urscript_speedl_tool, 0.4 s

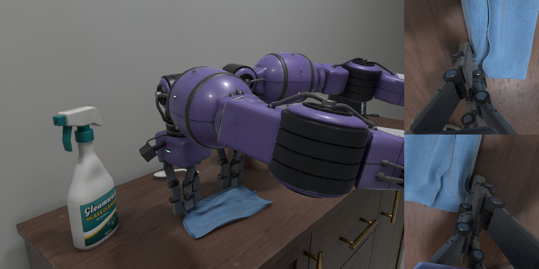R 69 382 779, -4 100 -3, -69 0 72, 0. L -38 383 675, 3 100 3, 69 0 -72, 0. Camera 419, -1 32 95, 100 2 0

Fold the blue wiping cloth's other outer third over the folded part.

speedl(in_tool([0.013, -0.062, -0.063, -0.37, -0.01, 0.18]), a=5) # right
rq_move(255) # right
speedl(in_tool([-0.004, 0.041, -0.064, 0.35, 0.01, 0.21]), a=5) # left
rq_move(255) # left
